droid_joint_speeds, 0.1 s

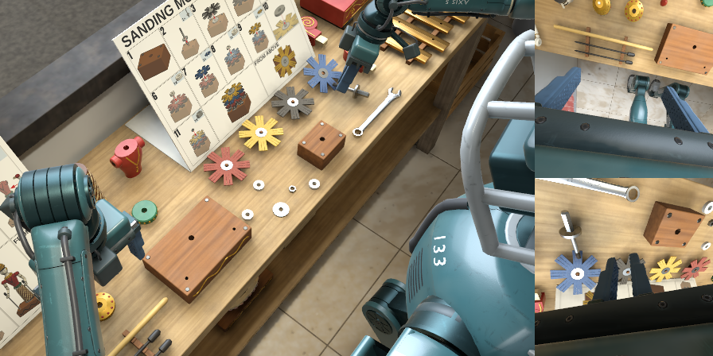R joints 101 68 -104 102 -76 69 7, 474 -296 96, 15 30 -94, -44 87 21, 17. L joints 111 60 -86 95 103 -111 38, 441 332 254, 0 0 -100, 0 -100 0, 110. Torso joints 255. Base. Camera 93 438 952, 34 -44 -83, -77 -63 2

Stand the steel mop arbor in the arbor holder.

[0.25, -1.02, -0.67, -1.36, 0.38, 0.98, -0.01, 0.71, 0.00, 0.00, 0.00, 0.00, 0.00, 0.00, 0.00, 0.00, -0.002, 0.000, 0.000, 0.00]
